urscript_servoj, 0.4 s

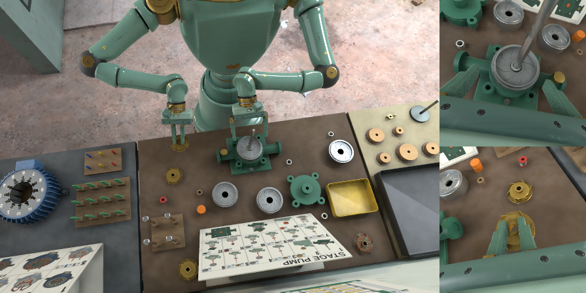R joints 77 63 -98 137 45 -95 -56, 467 -264 85, 70 -11 -70, -16 -99 0, 19. L joints 74 16 -87 115 64 -124 -46, 494 9 106, 71 0 -71, 0 -100 0, 110. Torso joints 287. Base. Camera 896 -145 1078, -36 3 -93, 14 99 -2
servoj([1.3511, 1.1020, -1.7102, 2.3839, 0.7860, -1.6593, -0.9800]) # right
rq_move(211) # right
servoj([1.2924, 0.2737, -1.5269, 2.0061, 1.1095, -2.1591, -0.7992]) # left
rq_move(1) # left
set_torso([0.287])
set_base([0.000, 0.000, 0.0000])

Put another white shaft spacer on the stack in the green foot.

servoj([1.5028, 0.8658, -1.5863, 2.4091, 1.1825, -1.9813, -0.8482]) # right
rq_move(255) # right
servoj([1.3123, 0.5488, -1.4946, 2.1495, 1.0604, -1.9924, -0.9618]) # left
rq_move(179) # left
set_base([0.000, 0.000, -0.0001])
